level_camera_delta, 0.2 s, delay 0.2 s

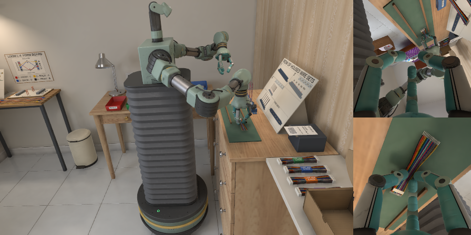R 283 613 1127, 0 100 0, -100 0 1, 10, tips 0 -17 147, 9 7 146, -9 7 146. L 256 426 1442, -3 71 -70, 100 0 -4, 26, tips 0 21 147, 18 -11 146, -18 -11 147. Base. Camera 1588, -4 45 89, 100 9 0

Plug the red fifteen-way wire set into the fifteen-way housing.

R499467509507470498490t500503499i498497499m501498499 L500500498500498503499t500500499i500500500m500500500 B500500500
